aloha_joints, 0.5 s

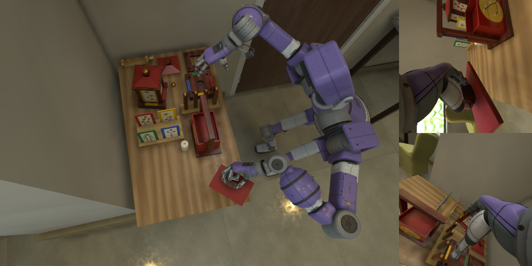R joints 145 47 -66 98 -100 103 -132, 537 -195 1145, 0 0 -100, 100 0 0, 96, tips 15 -12 123, 21 106 124, 4 106 125, -13 107 122. L joints 135 67 -93 132 46 -70 13, 542 235 961, 50 51 -70, -70 71 2, 32, tips 13 -22 124, 23 -69 125, 6 -70 125, -10 -43 56. Torso joints 306. Base. Camera 733 355 1997, -10 -33 -94, -98 21 3
[2.349, 1.164, -1.626, 2.311, 0.795, -1.227, 0.223, 0.34, 0.013, -0.022, 0.124, 0.023, -0.069, 0.125, 0.006, -0.070, 0.125, -0.010, -0.043, 0.056, 2.531, 0.812, -1.158, 1.710, -1.739, 1.797, -2.303, 1.00, 0.015, -0.012, 0.123, 0.021, 0.106, 0.124, 0.004, 0.106, 0.125, -0.013, 0.107, 0.122, 0.306, 0.000, 0.000, 0.000]

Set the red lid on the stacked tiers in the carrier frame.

[2.377, 1.231, -1.572, 2.329, 1.106, -1.003, -0.107, 0.19, 0.016, -0.053, 0.114, 0.021, -0.053, 0.120, 0.005, -0.052, 0.119, -0.010, -0.043, 0.056, 2.531, 0.812, -1.158, 1.710, -1.739, 1.797, -2.303, 1.00, 0.015, -0.012, 0.123, 0.021, 0.106, 0.124, 0.004, 0.106, 0.125, -0.013, 0.107, 0.122, 0.306, 0.000, 0.000, 0.000]
